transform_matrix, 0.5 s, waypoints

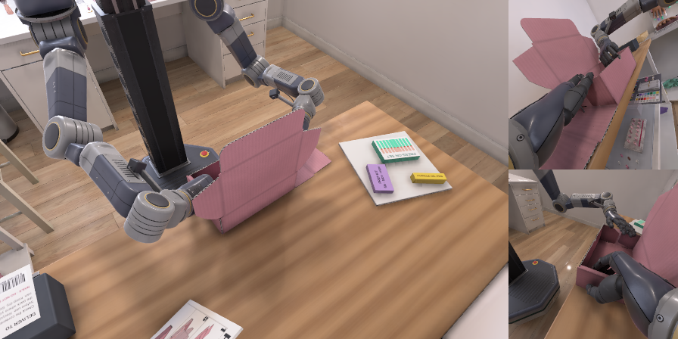R 534 -103 32, -44 6 -89, -5 99 9, 18, tips 16 39 123, 21 71 125, 4 74 123, -12 74 121, -28 75 109. L 540 148 2, 22 -53 -82, -52 65 -56, 30, tips 55 -104 75, 27 -143 97, 5 -153 102, -18 -145 97, -40 -123 85. Base. Camera 948 -236 639, -51 38 -77, 57 82 2
right matrix: -0.896 -0.045 -0.442 0.534 -0.081 0.995 0.062 -0.103 0.437 0.091 -0.895 0.032; gripper: 0.018; thumb: 0.016 0.039 0.123; index: 0.021 0.071 0.125; middle: 0.004 0.074 0.123; ring: -0.012 0.074 0.121; little: -0.028 0.075 0.109
left matrix: -0.826 -0.517 0.223 0.540 -0.548 0.647 -0.530 0.148 0.130 -0.560 -0.818 0.002; gripper: 0.030; thumb: 0.055 -0.104 0.075; index: 0.027 -0.143 0.097; middle: 0.005 -0.153 0.102; ring: -0.018 -0.145 0.097; little: -0.040 -0.123 0.085
base: 0.000 0.000 0.000

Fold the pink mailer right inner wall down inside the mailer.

right matrix: -0.892 -0.044 -0.450 0.536 -0.146 0.970 0.196 -0.102 0.427 0.241 -0.871 0.038; gripper: 0.002; thumb: 0.018 0.070 0.107; index: 0.021 0.052 0.119; middle: 0.004 0.070 0.122; ring: -0.012 0.069 0.120; little: -0.028 0.071 0.109
left matrix: -0.826 -0.524 0.205 0.540 -0.546 0.657 -0.520 0.147 0.137 -0.542 -0.829 -0.006; gripper: 0.031; thumb: 0.057 -0.103 0.076; index: 0.027 -0.143 0.096; ring: -0.018 -0.145 0.096
